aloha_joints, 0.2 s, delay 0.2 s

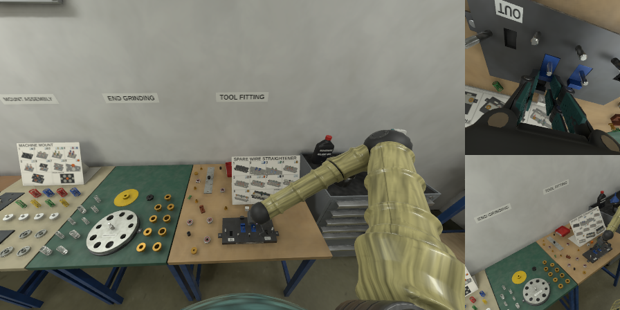R joints 103 54 38 134 -144 -63 -65, 553 -272 930, 40 -10 -91, 26 97 0, 23. Torso joints 836. Base. Head -17 36. Camera 134 -27 1700, 78 -24 -58, -29 -96 0
[1.792, 0.940, 0.659, 2.337, -2.513, -1.094, -1.143, 0.21, 0.836, 0.000, 0.000, 0.000, -0.299, 0.621]

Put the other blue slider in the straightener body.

[1.790, 0.938, 0.659, 2.336, -2.514, -1.094, -1.141, 0.34, 0.836, 0.000, 0.000, 0.000, -0.296, 0.621]
